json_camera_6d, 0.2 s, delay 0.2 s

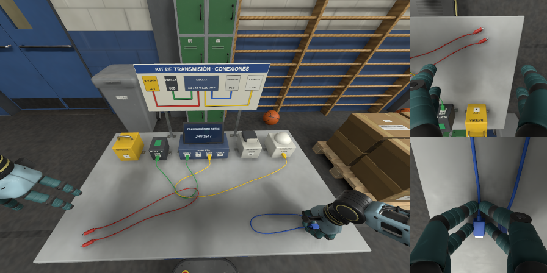R 415 351 534, 2 72 70, -6 -70 72, 0, tips 19 -7 131, 19 9 131, -19 16 132, -19 -15 131. L -431 172 374, 0 71 70, -100 0 -1, 112, tips 19 66 131, 19 -66 131, -19 -66 131, -19 66 131. Base. Camera 639, 0 -72 -70
{"right": {"position": [0.415, 0.351, 0.534], "rotation": [-0.998, 0.061, -0.030, -0.064, -0.696, 0.715], "gripper": 0.000, "thumb": [0.019, -0.007, 0.131], "index": [0.019, 0.009, 0.131], "middle": [-0.019, 0.016, 0.132], "ring": [-0.019, -0.015, 0.131]}, "left": {"position": [-0.431, 0.172, 0.374], "rotation": [0.009, 0.701, -0.713, -1.000, 0.003, -0.009], "gripper": 0.112, "thumb": [0.019, 0.066, 0.131], "index": [0.019, -0.066, 0.131], "middle": [-0.019, -0.066, 0.131], "ring": [-0.019, 0.066, 0.131]}, "base": [0.000, 0.000, 0.000]}

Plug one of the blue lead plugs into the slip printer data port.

{"right": {"position": [0.416, 0.353, 0.536], "rotation": [-0.998, 0.064, -0.026, -0.063, -0.699, 0.712], "gripper": 0.000, "thumb": [0.019, -0.001, 0.131], "index": [0.019, 0.002, 0.131], "middle": [-0.019, 0.014, 0.131], "ring": [-0.019, -0.014, 0.131]}, "left": {"position": [-0.430, 0.171, 0.375], "rotation": [0.009, 0.700, -0.714, -1.000, 0.003, -0.009], "gripper": 0.112, "thumb": [0.019, 0.066, 0.131], "index": [0.019, -0.066, 0.131], "middle": [-0.019, -0.066, 0.131], "ring": [-0.019, 0.066, 0.131]}, "base": [0.000, 0.000, 0.001]}
